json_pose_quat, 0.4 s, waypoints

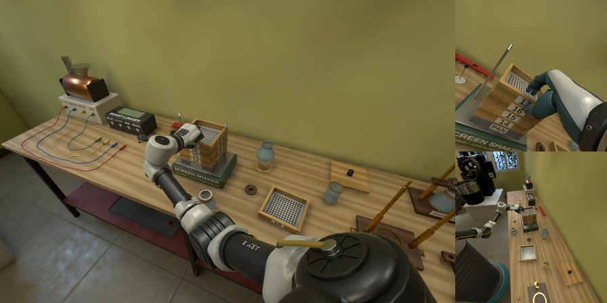R 631 -398 227, 20 -51 -84, 33 -77 54, 27, tips 15 26 125, 24 67 126, 7 68 125, -10 40 62, -21 39 58. Base. Head -42 40. Camera 61 -60 730, 56 -51 -65, -67 -74 1
{"arm": {"position": [0.631, -0.398, 0.227], "rotation": [0.279, 0.940, 0.191, 0.049], "gripper": 0.027, "thumb": [0.015, 0.026, 0.125], "index": [0.024, 0.067, 0.126], "middle": [0.007, 0.068, 0.125], "ring": [-0.010, 0.040, 0.062], "little": [-0.021, 0.039, 0.058]}, "base": [0.000, 0.000, 0.000], "head": [-0.733, 0.698]}

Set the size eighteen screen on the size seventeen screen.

{"arm": {"position": [0.600, -0.400, 0.247], "rotation": [0.279, 0.940, 0.189, 0.048], "middle": [0.007, 0.068, 0.126], "ring": [-0.010, 0.039, 0.065], "little": [-0.021, 0.039, 0.059]}}
